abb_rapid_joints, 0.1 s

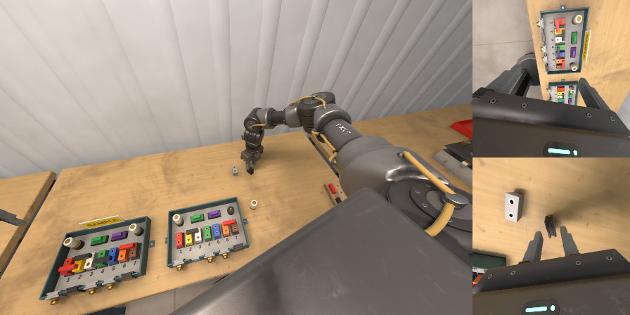R joints 77 36 -109 70 -61 -1 112, 566 -368 68, 1 0 -100, 22 -98 0, 35. L joints 132 52 -128 124 -74 19 -147, 430 370 373, 0 0 -100, 84 -54 0, 110. Torso joints 913. Base. Head -28 49. Camera 119 -37 756, 58 -31 -75, -48 -88 0
T_ROB_R: MoveAbsJ [77.0,36.4,-109.2,69.5,-61.0,-1.0,112.2], vmax, fine, tool0;
T_ROB_R: g_MoveTo 34.6;
T_ROB_L: MoveAbsJ [132.3,52.0,-127.7,123.6,-74.2,19.1,-146.9], vmax, fine, tool0;
T_ROB_L: g_MoveTo 110.0;
Set_torso [912.9];
Set_base [0.0,0.0,0.0];
Set_head [-28.5,48.8];

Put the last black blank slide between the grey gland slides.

T_ROB_R: MoveAbsJ [74.4,34.8,-109.5,65.8,-58.7,-0.8,110.2], vmax, fine, tool0;
T_ROB_L: MoveAbsJ [132.2,51.9,-127.7,123.5,-74.2,19.1,-146.9], vmax, fine, tool0;
